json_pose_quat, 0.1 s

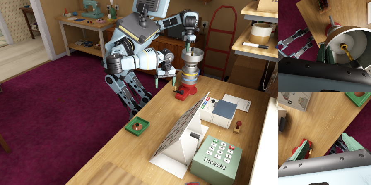R 441 -351 972, -1 0 -100, -80 -60 1, 102. L 476 13 1080, -1 1 -100, 73 -68 -1, 4. Base. Camera 790 -1384 1687, -38 72 -58, 90 44 -3
{"right": {"position": [0.441, -0.351, 0.972], "rotation": [0.003, 0.893, -0.449, -0.002], "gripper": 0.102}, "left": {"position": [0.476, 0.013, 1.080], "rotation": [0.007, -0.918, -0.397, 0.002], "gripper": 0.004}, "base": [0.000, 0.000, 0.000]}

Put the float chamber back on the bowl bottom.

{"right": {"rotation": [0.003, 0.893, -0.450, -0.001]}, "left": {"position": [0.477, 0.013, 1.082], "rotation": [0.001, -0.918, -0.397, 0.000], "gripper": 0.000}}
